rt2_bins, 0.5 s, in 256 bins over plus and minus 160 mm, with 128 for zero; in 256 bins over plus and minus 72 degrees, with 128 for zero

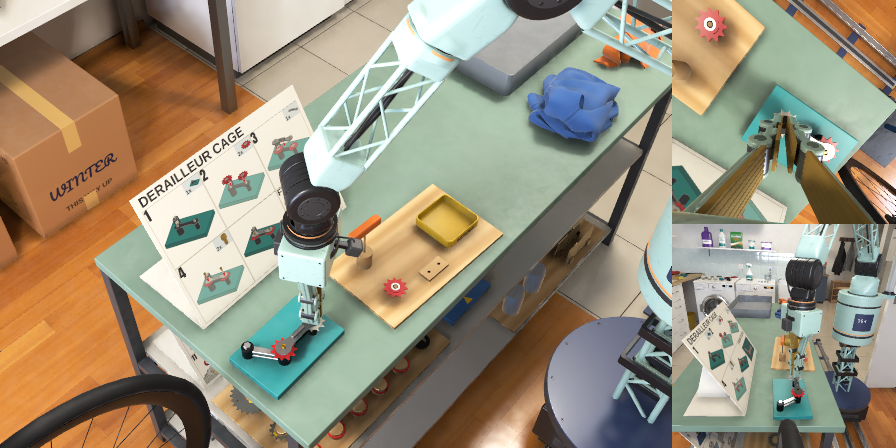R 704 -496 89, 0 0 -100, 88 48 0, 6. Camera 1329 122 1385, -48 -43 -77, -68 74 1

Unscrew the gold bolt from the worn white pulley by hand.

0 128 128 128 128 128 138 224
